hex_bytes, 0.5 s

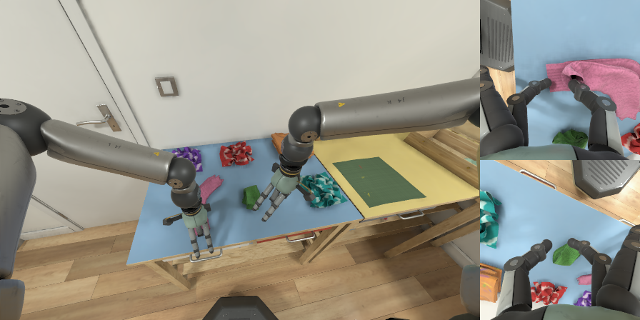R 144 488 317, 0 100 0, -79 0 -61, 24, tips 0 -22 145, 23 102 129, 0 20 147, -23 102 129. L -153 598 273, -3 100 9, -33 -9 94, 26, tips 0 23 145, 23 -103 129, 0 -21 146, -23 -102 129. Base. Camera 1413, 0 69 73, 100 0 0

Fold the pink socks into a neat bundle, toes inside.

800800800800800800CE48008008008008008008008008008008008007E45CC71087A82B7ABCA8800800800800800800800800800800800800800800800
